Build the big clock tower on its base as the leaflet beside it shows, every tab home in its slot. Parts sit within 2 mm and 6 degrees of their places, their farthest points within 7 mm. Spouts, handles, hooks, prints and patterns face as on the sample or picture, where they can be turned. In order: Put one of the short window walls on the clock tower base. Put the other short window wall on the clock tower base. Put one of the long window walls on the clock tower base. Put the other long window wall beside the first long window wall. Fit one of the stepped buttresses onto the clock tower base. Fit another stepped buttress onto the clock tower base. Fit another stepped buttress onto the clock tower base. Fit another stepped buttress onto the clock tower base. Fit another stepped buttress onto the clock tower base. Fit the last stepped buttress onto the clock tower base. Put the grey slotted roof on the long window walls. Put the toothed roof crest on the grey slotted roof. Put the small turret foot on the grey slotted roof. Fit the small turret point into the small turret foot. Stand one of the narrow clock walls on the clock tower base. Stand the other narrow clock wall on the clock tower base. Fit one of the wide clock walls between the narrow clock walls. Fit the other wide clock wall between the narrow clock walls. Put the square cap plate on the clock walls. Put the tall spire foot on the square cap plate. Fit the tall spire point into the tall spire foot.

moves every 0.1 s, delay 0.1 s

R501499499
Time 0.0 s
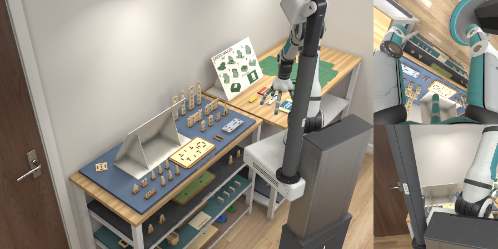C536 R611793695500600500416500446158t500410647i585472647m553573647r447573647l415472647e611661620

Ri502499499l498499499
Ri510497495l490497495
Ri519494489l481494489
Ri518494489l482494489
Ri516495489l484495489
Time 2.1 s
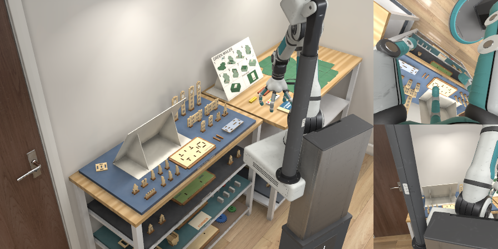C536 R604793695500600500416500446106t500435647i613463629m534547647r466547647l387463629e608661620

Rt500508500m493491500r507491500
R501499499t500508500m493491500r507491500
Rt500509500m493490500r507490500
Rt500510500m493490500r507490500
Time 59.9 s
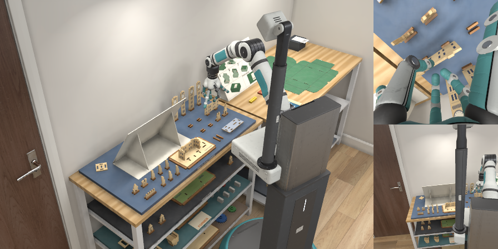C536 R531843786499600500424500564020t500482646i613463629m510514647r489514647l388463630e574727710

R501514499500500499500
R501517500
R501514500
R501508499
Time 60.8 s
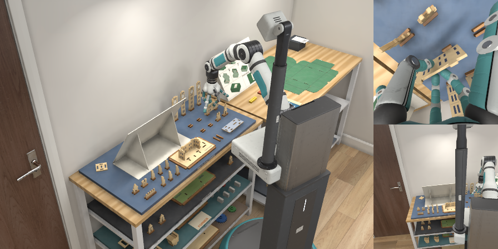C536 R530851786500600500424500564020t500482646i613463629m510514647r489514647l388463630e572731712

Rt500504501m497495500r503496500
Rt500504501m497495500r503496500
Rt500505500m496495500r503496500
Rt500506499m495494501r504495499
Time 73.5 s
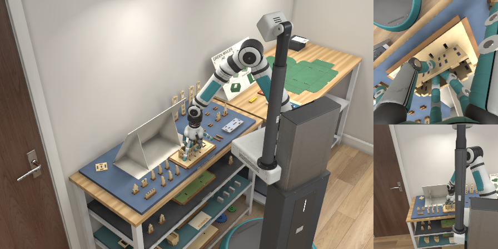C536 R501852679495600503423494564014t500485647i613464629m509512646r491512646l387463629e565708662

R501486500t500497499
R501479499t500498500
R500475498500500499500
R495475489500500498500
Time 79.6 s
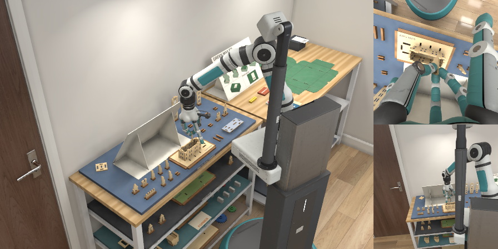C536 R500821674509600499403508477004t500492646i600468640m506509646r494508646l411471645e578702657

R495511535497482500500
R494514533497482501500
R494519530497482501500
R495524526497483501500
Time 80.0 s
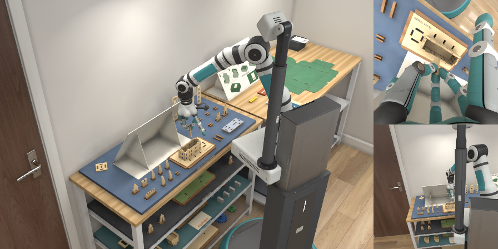C536 R497826689509599495413506451004t500492646i600468640m506509646r494508646l411471645e571705664

R497529519497483501500
R498530513497483502500
R500526506498487502500
R501519502499491501500
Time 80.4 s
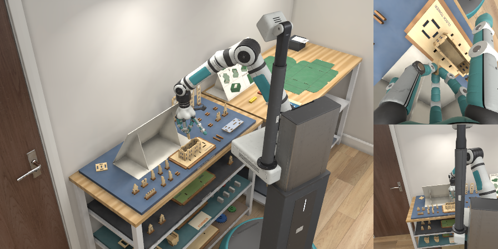C536 R495838698510599492429501429004t500492646i600468640m506509646r494508646l411471645e561712671

R501510500
R501502500
hold
hold
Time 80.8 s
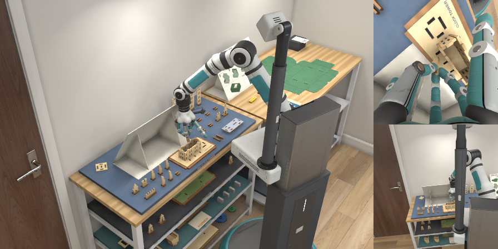C536 R494844699510599492435500424004t500492646i600468640m506509646r494508646l411471645e558714673

hold
R504503497499498500500
R507507495499496500500
R506510496
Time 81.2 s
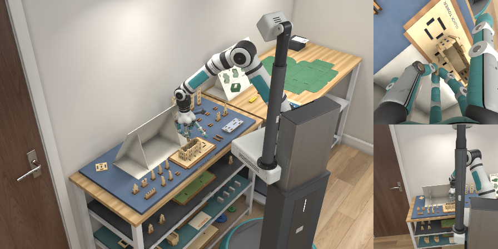C536 R495845698510599491437500423004t500492646i600468640m506509646r494508646l411471645e558714673

R504511498
R503507499
hold
R501499500
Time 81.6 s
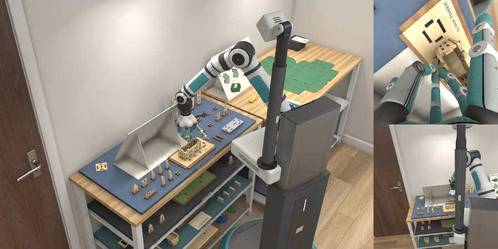C536 R496849698510599492438500422004t500492646i600468640m506509646r494508646l411471645e557715673

hold
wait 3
R501502500
R501505500499499500500
R502504499
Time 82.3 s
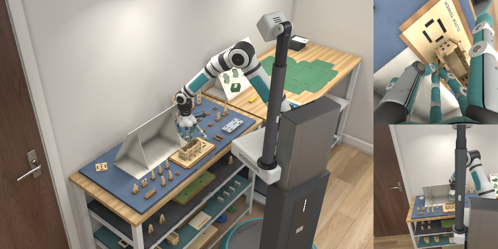C536 R496850698510599491438499422004t500492646i600468640m506509646r494508646l411471645e557715674

R502501499
hold
Rm491489492r508490493
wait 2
Rt500521485i501500499m487483486r512484487l498499499
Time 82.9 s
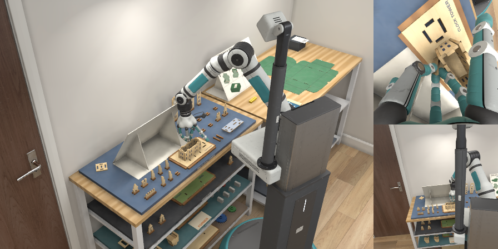C536 R496850698510599491438499421004t500492646i600468640m506509646r494508646l411471645e556716674

Rm488484487
R502499500t500507496i501500500m496494496r504495496l499500500
Rt500499500m501500500r500501500l501501501
Rt500499500i502499499m501501500r499501500
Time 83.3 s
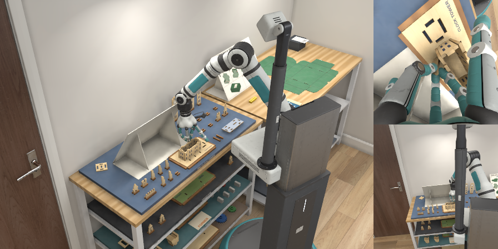C536 R496850698510599491438499421004t500491646i599468641m506509646r493509646l409470645e556716674

Rt500499500
Rm500501500r499501500l501500500
Rt500499500m501502500
Rt500499499
Rt500499499
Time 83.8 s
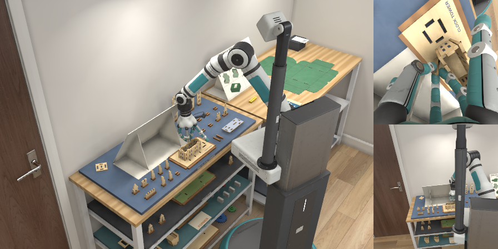C536 R496850698510599491438499421008t500489646i598468641m507510646r492510646l411471646e556716674

Rm502502500
R501498499501501500500
R500493500501503500500
R499489501501506500500m502501501
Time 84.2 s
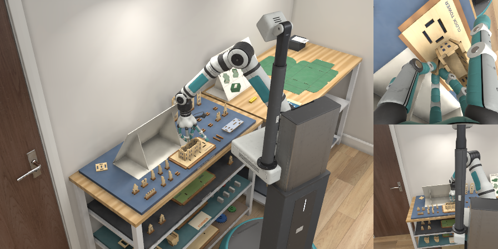C536 R496850698510599491438499422010t500488645i598468641m507511645r492510647l411471645e556716674

R499489502501508500500t500499501i506498496m500499501l491497495
R500492501501509500500t500498501i508497494l487496492
R501494500501510499500i506498495r500501500l484495490
R501495500501510499500i509497492l487496491
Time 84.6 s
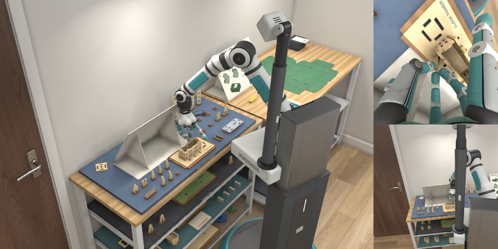C536 R495846698509599492429501429011t500487646i601467639m509512647r492510646l405469642e558714673

R500496500501509500500i508497493l491497493
R500496500501509500500i508498493l492498494
R501497500501509499500i504499496
R501497500501509499500l497499497
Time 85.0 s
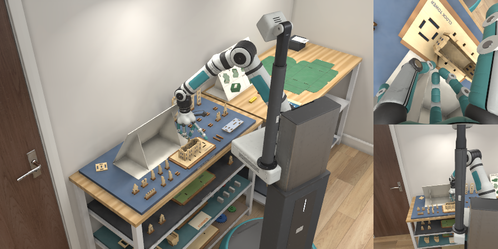C536 R495845698509599492420502440012t500486646i611464631m508511647r492511646l391465632e558714673

R501497500501509500500
R501497500501509500500l499499499
R501498500501509499500l498499498
R501498500501508499500
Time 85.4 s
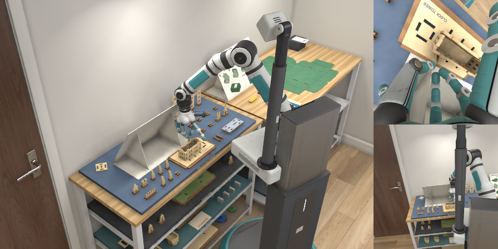C536 R495844698509599492412504452012t500486646i612464629m508511647r492511646l390464632e559714673

hold
hold
Rl499500499
Rt500503500m498497500r502497500
Rt500505500m497496500r503496500
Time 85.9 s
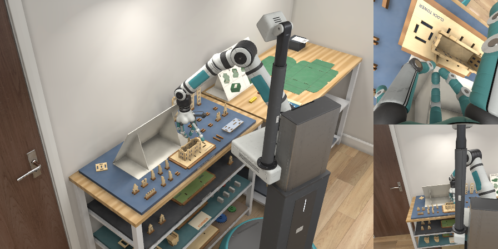C536 R495844699509599492409505459012t500486646i612464629m508511647r492511646l388463630e559714673

Rt500505500m497496500r503496500
Rt500505500m496495500r504496500
Rt500505500m495494502r505495502
Rt500501499r505495501
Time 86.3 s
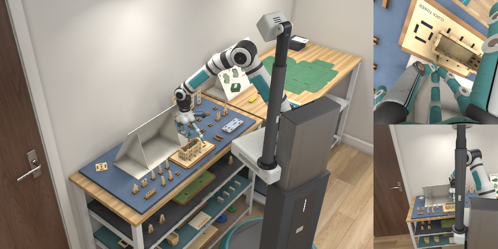C536 R495844699509599492409505459003t500492647i612464629m507508648r493508648l387463629e559714673

R502501499t500510494i499500501m491490492r508490492l503501502
R502503499t500521485i497501503m483480483r516481483l506502505
R502504499t500525482i494502505m481478480r518479480l506502505
R503504498t500518489i494502505m485484487r514484487l506502505
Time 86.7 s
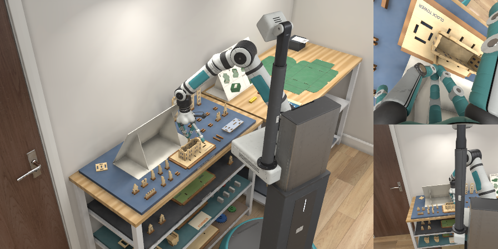C536 R495845698509599492409505459000t500496645i612464630m506504649r494504649l390464631e559714673

R504503497t500510494i494502505m489489492r510490492l506502505
R506502496t500509494i494502505m489488491r510489491l506502504
R507502496500501500500t500510493i494502504m488487490r511488490l506502504
R506502496t500512492i494502504m487485489r512486489l506502504
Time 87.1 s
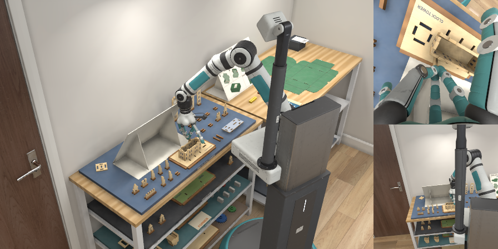C536 R496846697509599492409505459000t500498645i604466636m506506650r494506649l397467637e559714672

R505503496l502501502
R504505497t500513491i499500501m487484488r513485488
R502507499t500514491m486484487r513484488l499499499
R502508499t500515490m486483487r514484487
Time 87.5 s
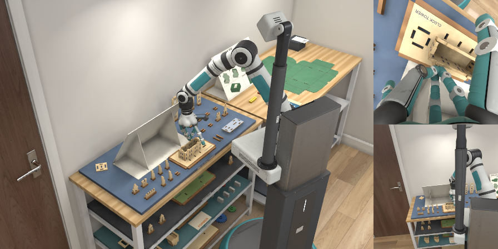C536 R498847696509599492409505459000t500498644i599468640m506505650r494506649l401468640e559713672

R502507499t500514490
Rt500510494m488486490r511487490
Rt500505497i501500499m491490493r509490493l498500499
Rt500501499i503499498m493493495r507493495l497499498
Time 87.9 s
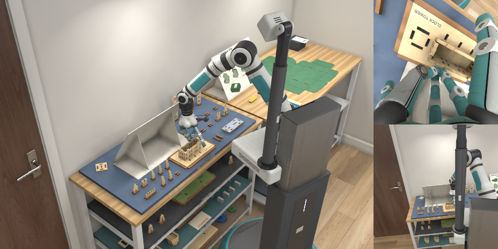C536 R498848696509599492409505459000t500499644i600468639m506506650r494506649l400467639e558714672

Ri505498497l495499497
Rt500502499i505498497l495499497
Rt500503499i503499498m492492494
R501501501t500504499i503499498m492491494r508491494
R500493502t500505498i503499497m491490494l501500500
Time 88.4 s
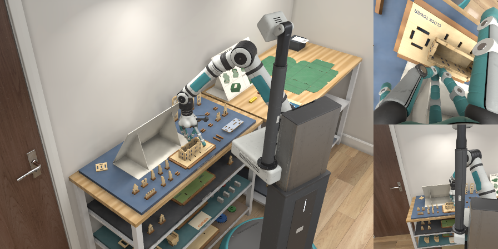C536 R498848696509599492409505459000t500498644i605466636m506506650r493507650l394466635e558714672

R500485502t500506496m491489493r509490493l501500500
R500480501t500508495i501500499m490489492r510490492l501500501
R501483500t500509495m490488492r510489492
Rt500509494m489488491r511488491l502500501
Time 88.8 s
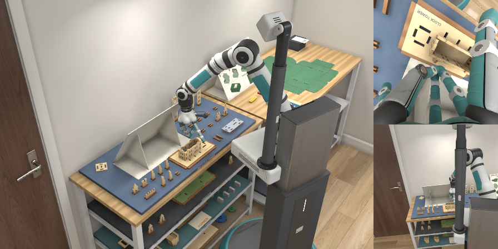C536 R497842697509599492409505460000t500497645i605466636m506505650r494506649l395466636e561712671

Rt500510494i503499498m488487491l501500500
Rt500511493m488486490r512487490l501500500
Rt500505497i496501503m491491494r508492494l506502504
Rt500500499m495496497r505496497
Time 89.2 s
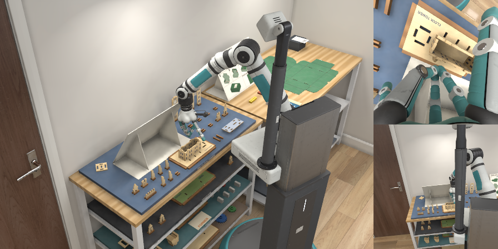C536 R497841697509599492409505459000t500498645i606465635m506505650r494506649l397466637e562711671

Ri498501502
Rt500500499i502500499r505496497l501501501
Ri503499498l499500499
Ri503499498l498499498
Ri502499498l497499498
R501495499500497501500t500500499i502499498m495498497r504498497l497499498
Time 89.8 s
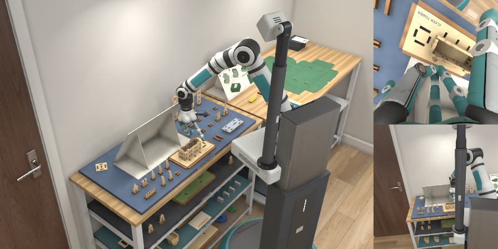C536 R497841697509599492409505459000t500496645i605466636m506505650r493506649l401468640e562711671

R501488498500493501500t500494501i504499496m499503498r501502498l494498496
R502482494500488501500t500488501i506498494m504509498r497508498l491497493
R503478488500484501500t500486502i506498494m505511498r496509498l491497493
R503478482500482501500t500491501m504509499l493498494
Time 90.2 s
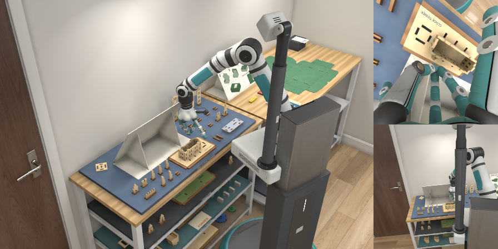C536 R497837696509599493413504450005t500490645i608465633m507507649r493508648l395466636e564709669

R504481477500482501500i502499498m502504499l495498496
R504486474500482501500i501500500
R504489473500481501500
R503491472499481501500t500501500
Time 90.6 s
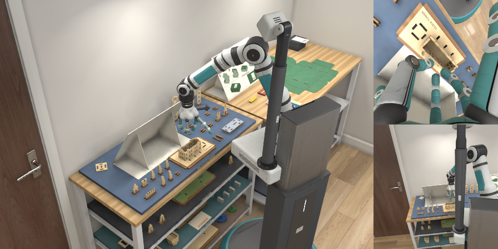C536 R498829686509600496430503428021t500481646i613463629m510515647r489515647l387463629e571705663

R502493472499482501500
R502495471500482501500r500499500
R501496471500481501500
R500497471499481500500
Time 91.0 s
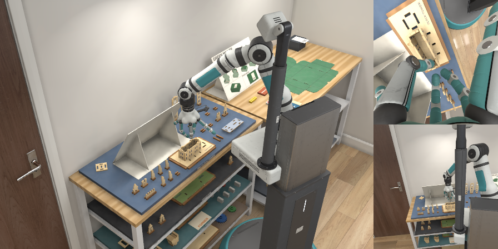C536 R499826674508600498454502411021t500482646i613464630m510515647r489515647l387463629e575703658

R498498471499482500500
R496499471500482500500i500500499
R494499471500482500500
R492500473500482500500
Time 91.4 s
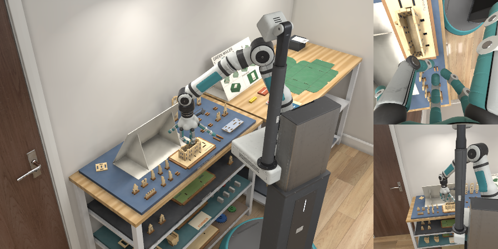C536 R498825661509600501481502402020t500482646i612464630m510515647r489514647l387463629e575703654

R489501474499481500500
R486503475499481500500i500500501
R484504477500482500500
R482505479500482500500i500500501
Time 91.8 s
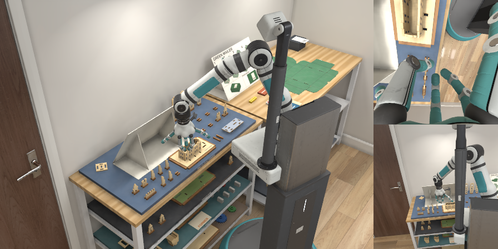C536 R493826649509600503511502401020t500482646i613464629m510515647r489514647l387463629e571704650

R481505481499482500500
R480507484499482500500
R479510485500481500500i501499499
R479514487500481499500
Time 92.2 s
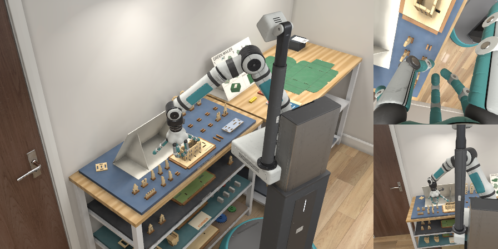C536 R484829640508600505538501408020t500482646i612464630m510515647r489514647l387463629e562708647

R481517488500482499500
R485520491500482500500
R489522493500482500500
R493522496500484499500
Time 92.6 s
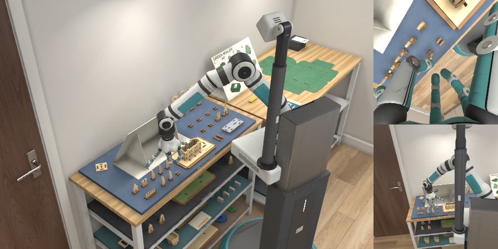C536 R475837635508599508563501422020t500482646i613463629m510515647r489514647l387463629e553715643

R497519498500488499500
R500512500500493500500
R501504500
hold
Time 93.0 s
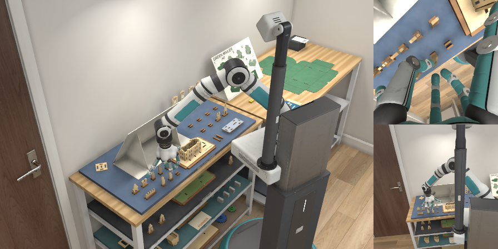C536 R473845633508599509577500436020t500482646i613463629m510515647r489514647l387463629e547720641

hold
hold
hold
R502506501
R502513501499501500500
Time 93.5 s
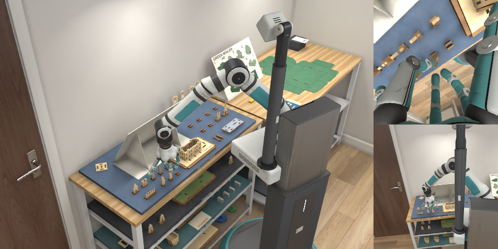C536 R473846633508599509577500436020t500482646i613463629m510515647r489514647l387463629e547720641

R501516501
R501514500
R501507500
hold
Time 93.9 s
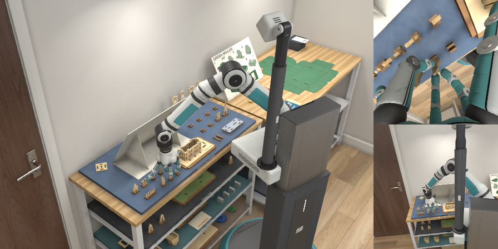C536 R473852634508599509576499435020t500482646i613463629m510515647r489514647l387463629e544723641

R501499500
Rt500501500m499498500r502499500
Rt500505500m497495500r503496500
Rr503496500
Rt500505500m497495500r503495500
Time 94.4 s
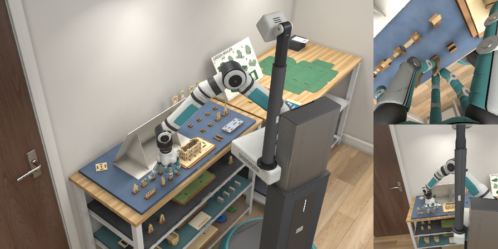C536 R473852634508599509576499435015t500485647i613463629m509513647r491512647l387463629e544723641

Rt500505500m497495500r504495500
Rt500505500m496495499
Rt500505500m495494501r505494501
Rt500503498m497496498r503496497
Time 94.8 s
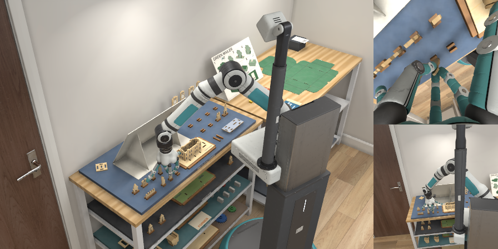C536 R473852634508599509576499435006t500489647i613463629m507509648r493509648l387463629e544723641

Rt500509494i497501502m494492493r506492493l503501503
Rt500514490i494502505m491489489r509488489l506502505
Rt500515490i494502505m491489490r510488490l507503506
Ri494502505l506502505
